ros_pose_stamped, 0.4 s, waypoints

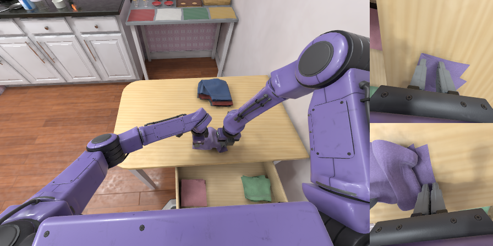R 423 -214 825, 0 0 -100, -1 -100 0, 8. L 438 -79 825, 0 0 -100, 100 -1 0, 24. Base. Head -3 58. Camera 119 -4 1523, 53 -3 -85, -5 -100 0
right_pose: {position: {x: 0.4231, y: -0.2138, z: 0.8248}, orientation: {x: 1.000, y: -0.005, z: -0.001, w: 0.001}}
right_gripper: {position: 0.0077}
left_pose: {position: {x: 0.4378, y: -0.0786, z: 0.8248}, orientation: {x: -0.709, y: -0.705, z: 0.001, w: 0.000}}
left_gripper: {position: 0.0236}
base: {forward: 0.0000, left: 0.0000, turn_left: 0.000}
head: {pan: -0.054, tilt: 1.012}

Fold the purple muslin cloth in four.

right_pose: {position: {x: 0.4229, y: -0.2138, z: 0.8139}, orientation: {x: 1.000, y: -0.008, z: 0.002, w: -0.001}}
right_gripper: {position: 0.0047}
left_pose: {position: {x: 0.4379, y: -0.0786, z: 0.8146}, orientation: {x: -0.709, y: -0.705, z: -0.003, w: 0.000}}
head: {pan: -0.048, tilt: 1.004}
